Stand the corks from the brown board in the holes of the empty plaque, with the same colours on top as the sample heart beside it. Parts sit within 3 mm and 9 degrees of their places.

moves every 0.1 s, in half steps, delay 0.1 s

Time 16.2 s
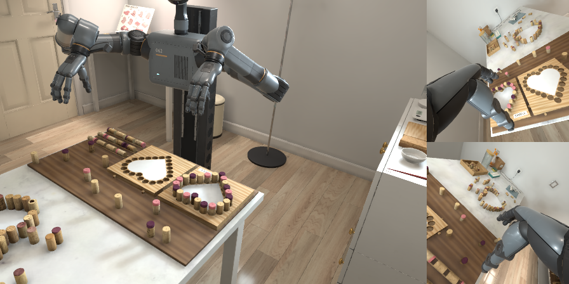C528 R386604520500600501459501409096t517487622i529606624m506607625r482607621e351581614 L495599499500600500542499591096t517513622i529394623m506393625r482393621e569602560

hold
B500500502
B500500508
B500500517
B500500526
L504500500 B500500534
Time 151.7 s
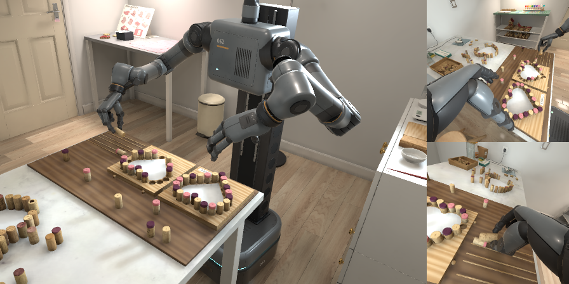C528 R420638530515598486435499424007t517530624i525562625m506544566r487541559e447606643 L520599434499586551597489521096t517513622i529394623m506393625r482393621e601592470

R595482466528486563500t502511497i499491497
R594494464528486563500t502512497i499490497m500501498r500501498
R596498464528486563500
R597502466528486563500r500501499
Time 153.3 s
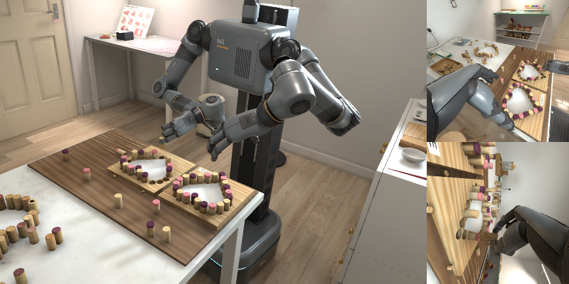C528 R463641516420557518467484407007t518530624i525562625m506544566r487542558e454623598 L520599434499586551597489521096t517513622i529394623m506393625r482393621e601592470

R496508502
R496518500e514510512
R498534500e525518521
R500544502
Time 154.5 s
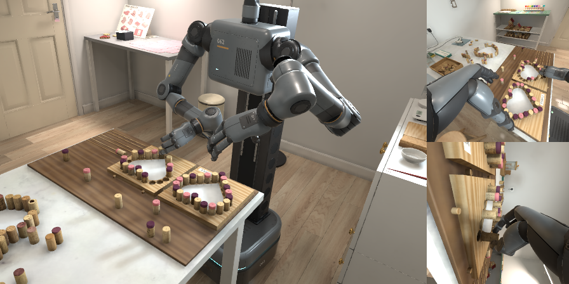C528 R463652516420557518467484407007t517530624i525562625m506544567r487541560e458626602 L520599434499586550597489521096t517513622i529394623m506393625r482393621e601592470

Rt502509498i499492498m500501498r500501499
Ri499491498r500501498
Rt502507498i499493498
R498502502t501502499i500498499m500499501r500499500
R498500500t500499500i500501500m500499502r500499502
Rt500498500i500501500
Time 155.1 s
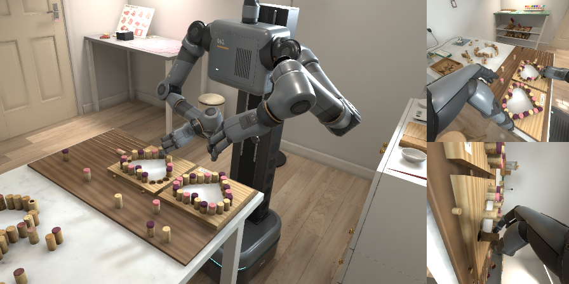C528 R463653516420557518467484407007t516530623i525563625m506544566r487542559e458626602 L520599434499586551597489521096t517513622i529394623m506393625r482393621e601592470

R498500500500500498500t500498500i500502500r500500501
R496496502498500484500t500498500i500503500
R494494503494502468500t501494500i501506500m500500501r500500501
R490490503489502455500t501492500i501508500m500500504r500499504
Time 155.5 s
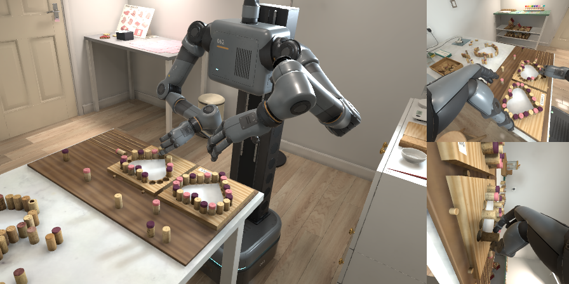C528 R462652516428567518465486407012t516527623i525567625m506544567r487541560e458626605 L520599434499586551597489521096t517513622i529394623m506393625r482393621e601592470

R486490504487500443500m500500506r500499505
R486490504487500441500m500500506r500499505e492492549
R486492504488502447500t500498500e493492545
R490494501489502459500m500500502r500500502e498494536
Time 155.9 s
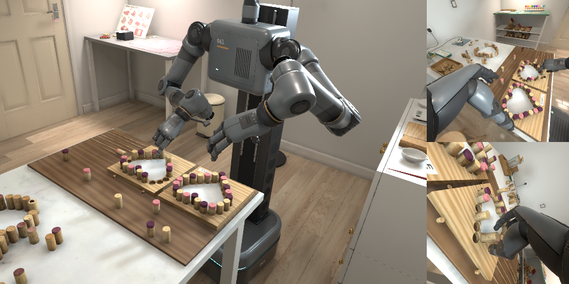C528 R460651516461592511460494409021t517520623i526573625m506544574r487540565e457625616 L520599434499586551597489521096t517513622i529394623m506393625r482393621e601592470

R494496501492500471500
R496496500496500484500m500500501
hold
hold
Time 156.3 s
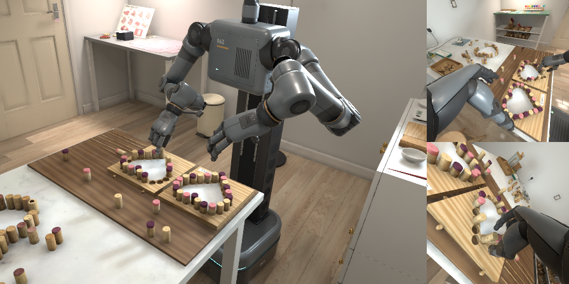C528 R460651516475596507459496409022t517520623i526573625m506544575r487540566e457624619 L520599434499586551597489521096t517513622i529394623m506393625r482393621e601592470

R500500500500500500500
hold
Rt500503500i500498500
R502502500t500505500i500496500
R504502500i500496500
Rt500504500i500496500
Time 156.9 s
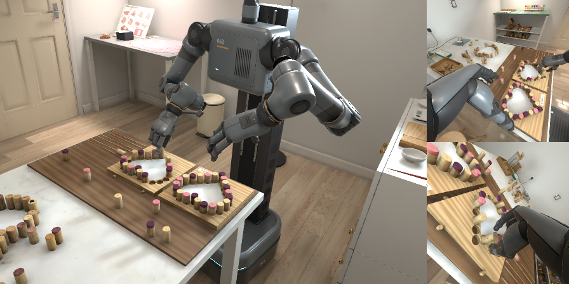C528 R460651516475596507459496409017t517524623i526570625m506544575r487540566e457625619 L520599434499586551597489521096t517513622i529394623m506393625r482393621e601592470

Rt500504500i500496500
Ri500496500
Rt500504500i500496500
Rt500504500i500495500
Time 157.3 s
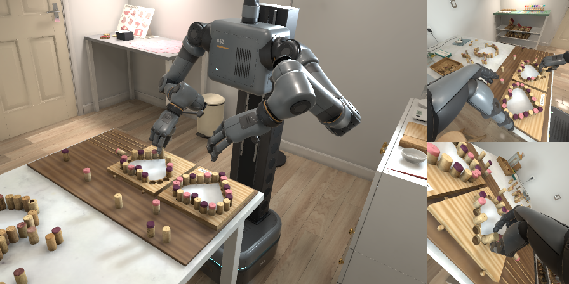C528 R461651516475596507459496409011t517527623i525565625m506544575r487540566e457625619 L520599434499586551597489521096t517513622i529394623m506393625r482393621e601592470

Ri500495500
Rt500504500i500501500
Rt500502499i500497499
R500502500t501508498i499491497m500500498r500500498
R500512502t502517494i499481493m500500497r500500497
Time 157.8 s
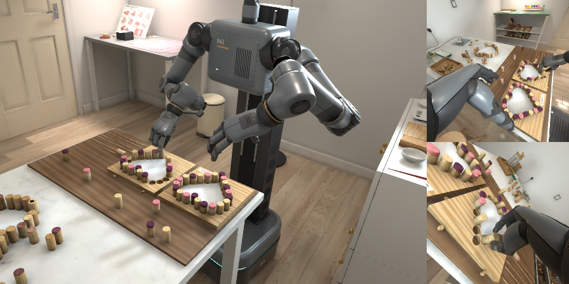C528 R461651516475596507459496409007t517530623i525563625m506544575r487540566e457625619 L520599434499586551597489521096t517513622i529394623m506393625r482393621e601592470

R501522506
R501532508500498500500t503514496i499485495m500500497r500500497
R499534508t504517495i499482493m500500497r500500497
R499532508t505519494i498479492m500500497
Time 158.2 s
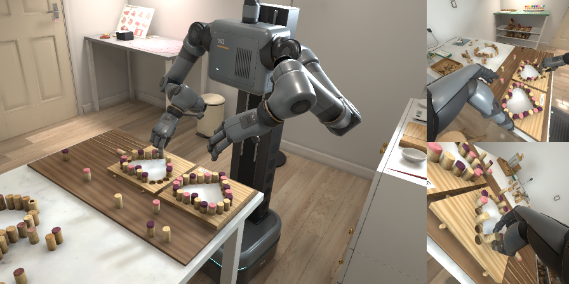C528 R461654517474596505460494409005t514532622i525562624m506544571r487540562e458624621 L520599434499586550597489521096t517513622i529394623m506393625r482393621e601592470

Rt506522492i498476490m500500497r500500497
Rt507525491i498474488m500500497 L496500500
Rt507528489i498471486m500500497r500501497
Rt505521492i498478490
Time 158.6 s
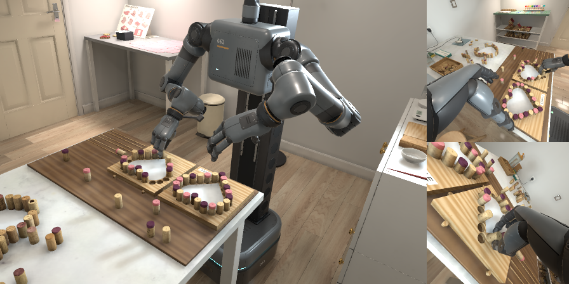C528 R461656517474596506460495409004t514532623i525562624m506544566r487541558e458625622 L520599434499586551597489521096t517513622i529394623m506393625r482393621e601592470

R498508502t502507498i499492498m500500501r500500501
R500506500t500499500i500501500m500500502
R500502500t500498500i500501500
R500500500t500498500i500502500
R500498498t501498500i500502500 L502500500
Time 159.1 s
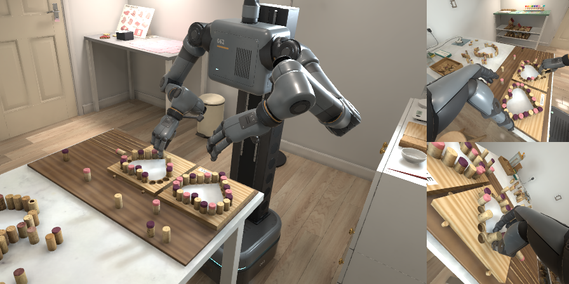C528 R461656517475596507459495409007t514530623i525564625m506544568r487541560e458625621 L519599434499586551597489521096t517513622i529394623m506393625r482393621e601592470

R500492500t501495500i500504500m500500501r500500501
R500480500t502494501i500504500m500500504r500499504
R500466500t502496501m500500505r500500505
R496448502500502498500t502496501i500503500m500500505r500500505
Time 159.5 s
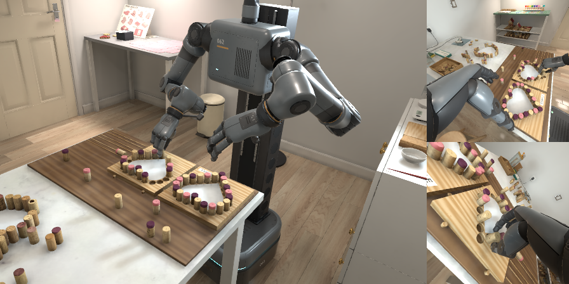C528 R461653517475597507459496409014t515525623i525568625m506544570r487540562e458625620 L520599434499586551597489521096t517513622i529394623m506393625r482393621e601592470

R486438504497504492500
R459454511491510479500r500500502e490490519
R426478519486516465500m500500501
R398494526480520452500
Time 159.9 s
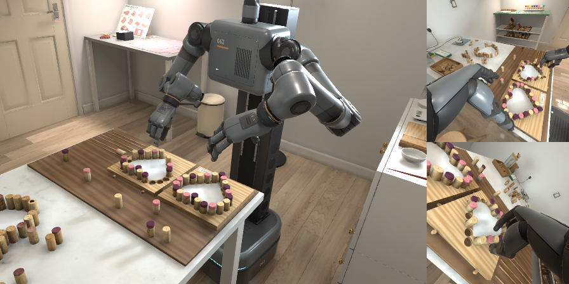C528 R455643518486599503454497411018t517522624i526570625m506544574r487540566e456623624 L520599434499586551597489521096t517513622i529394623m506393625r482393621e601592470

R381504531475524445500
R377516533473528441500
R381528533475528443500
R393550529476524449500
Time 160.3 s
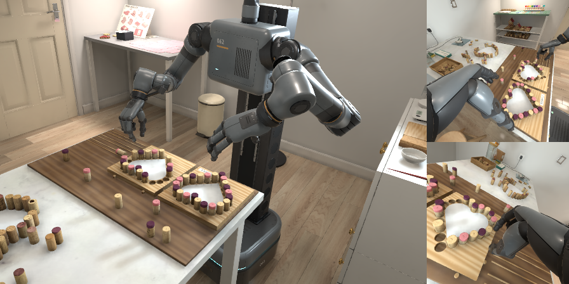C528 R431645524527595484438504422018t517522624i526570625m506544575r487540567e459621635 L520599434499586551597489521096t517513622i529394623m506393625r482393621e601592470

R416566522481520458500
R451558514489512475500
R479538507495506491500
R494518503
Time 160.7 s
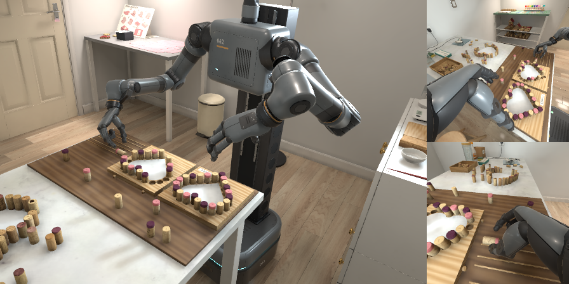C528 R417656528547582469431513428018t517522624i526570625m506544575r487540567e461622635 L519599434499586551597489521096t517513622i529394623m506393625r482393621e601592470

R502506500
R502502500500500500500
hold
hold
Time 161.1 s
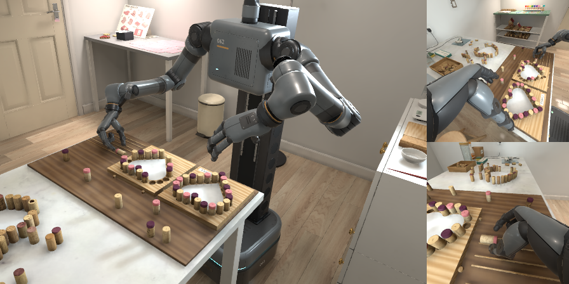C528 R416658528548582468431513429018t517522624i526570625m506544575r487540567e461622635 L520599434499586551597489521096t517513622i529394623m506393625r482393621e601592470

R502506498
R502512496t500504500i500498500
R500516496t500506500i499496500
R500516498
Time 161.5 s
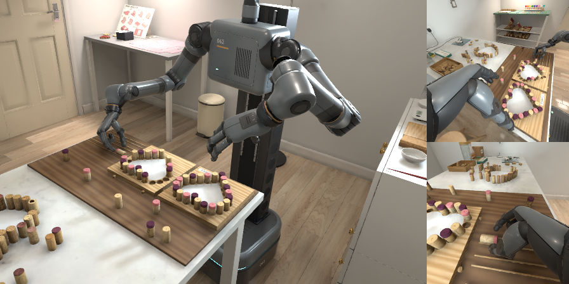C528 R417659527548582468431513429016t517524624i526570625m506544575r487540567e461622634 L520599434499586551597489521096t517513622i529394623m506393625r482393621e601592470

R500514500t500505500i499496500
R500512502t500504500i499496500
Rt500504500i500496500
R500502500t500502500i500496500
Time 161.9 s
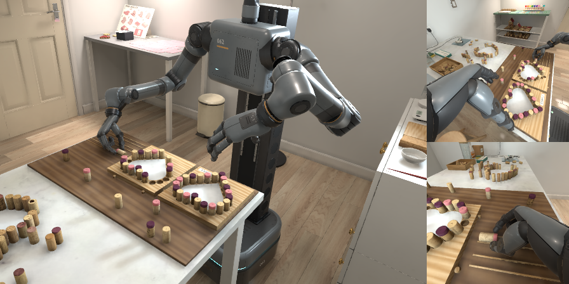C528 R417662527548582468431513429008t517529624i525565625m506544575r487540567e462623634 L520599434499586551597489521096t517513622i529394623m506393625r482393621e601592470

Rt500502499i500498499
Rt501506498i500495498m500500498r500500498
R500498500t501511497i499492497m500500497r500500497
R500486500
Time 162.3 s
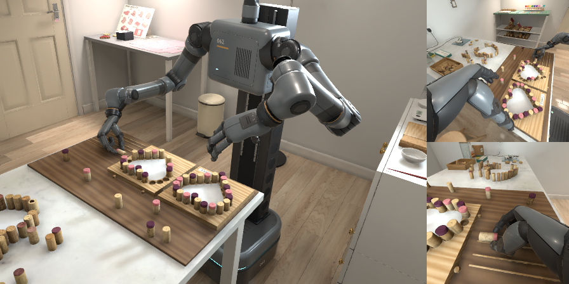C528 R417662527548582469431513429006t517531623i525563624m506544573r487540565e462623634 L520599434499586551597489521096t517513622i529394623m506393625r482393621e601592470

R502466498500500502500i499492498m500500497r500500497
R511438489503496510500i499491498m500500497r500500497
R523416475505490522500m500500497
R543408453507482541500i499490497m500500497r500500497
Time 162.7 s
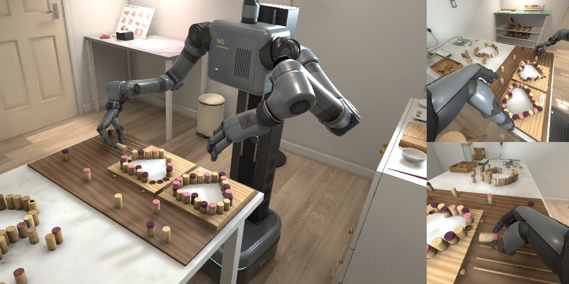C528 R419650525542586471432508427005t516532623i525563625m506544570r487540561e459621634 L520599434499586551597489521096t517513622i529394623m506393625r482393621e601592470

R560412432509474557500
R571434421510470565500t503509498m500500497r500501497
R574462416510468567500
R574482416508468569500i499491497m500500497r500501498
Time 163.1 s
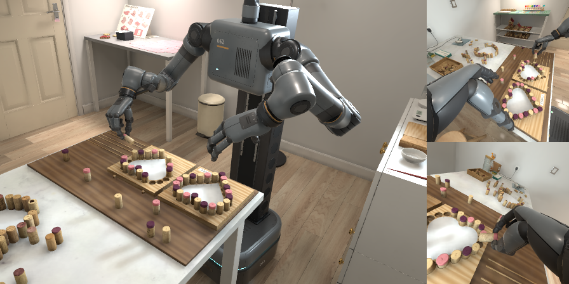C528 R432637509502599484451487414006t516531623i525563625m506544566r487541558e452620623 L520599434499586551597489521096t517513622i529394623m506393625r482393621e601592470

R575494418508468569500
R577500420510468569500
R577502422510468569500m500501499r500501499 L498500500
R577504422508468569500 L500500500
